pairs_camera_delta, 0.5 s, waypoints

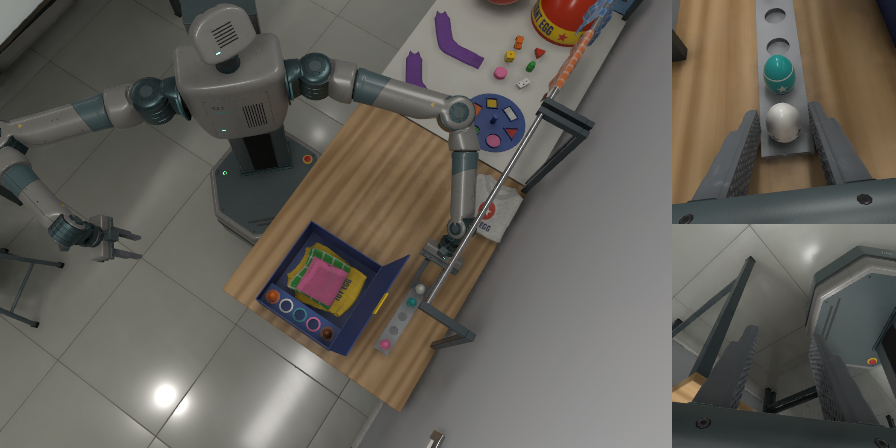R -637 74 1512, 33 22 92, -17 -94 29, 51. L 279 212 1565, -40 78 49, -84 -53 16, 47. Base. Camera 1586, 1 -30 -95

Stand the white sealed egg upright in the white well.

R: rotation rx=-0.1 ry=+0.0 rz=-0.1 | L: position x=+0 y=+1 z=+0 grip=-9 | base forward=+0 left=+0 turn_left=+0.0
